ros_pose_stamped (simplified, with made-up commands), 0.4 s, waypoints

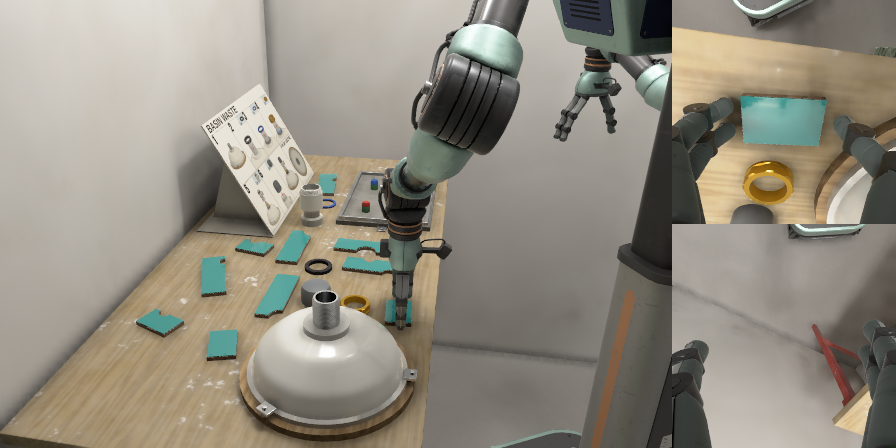R 432 -237 204, 0 0 -100, 0 100 0, 126, tips 0 -75 146, 12 74 147, -12 74 147. L 128 382 23, 0 0 -100, -90 43 0, 85, tips 0 51 146, 12 -50 147, -12 -50 147. Base. Camera -733 789 643, 86 -28 -43, -32 -95 -1
right_pose: {position: {x: 0.4317, y: -0.2369, z: 0.2035}, orientation: {x: 0.000, y: -1.000, z: 0.001, w: 0.001}}
right_gripper: {position: 0.1261}
right_thumb: {thumb_x: 0.0000, thumb_y: -0.0749, thumb_z: 0.1456}
right_index: {index_x: 0.0115, index_y: 0.0736, index_z: 0.1467}
right_middle: {middle_x: -0.0115, middle_y: 0.0736, middle_z: 0.1467}
left_pose: {position: {x: 0.1276, y: 0.3818, z: 0.0229}, orientation: {x: -0.533, y: 0.846, z: 0.000, w: 0.001}}
left_gripper: {position: 0.0846}
left_thumb: {thumb_x: 0.0000, thumb_y: 0.0515, thumb_z: 0.1458}
left_index: {index_x: 0.0115, index_y: -0.0503, index_z: 0.1467}
left_middle: {middle_x: -0.0115, middle_y: -0.0503, middle_z: 0.1467}
base: {forward: 0.0000, left: 0.0000, turn_left: 0.000}

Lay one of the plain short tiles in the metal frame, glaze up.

right_pose: {position: {x: 0.4318, y: -0.2371, z: 0.2034}, orientation: {x: 0.000, y: -1.000, z: 0.001, w: 0.000}}
left_pose: {position: {x: 0.1273, y: 0.3819, z: 0.0142}, orientation: {x: -0.533, y: 0.846, z: 0.001, w: 0.002}}
left_gripper: {position: 0.0738}
left_thumb: {thumb_x: 0.0000, thumb_y: 0.0468, thumb_z: 0.1456}
left_index: {index_x: 0.0115, index_y: -0.0432, index_z: 0.1463}
left_middle: {middle_x: -0.0115, middle_y: -0.0433, middle_z: 0.1463}
base: {forward: -0.0001, left: -0.0002, turn_left: 0.000}
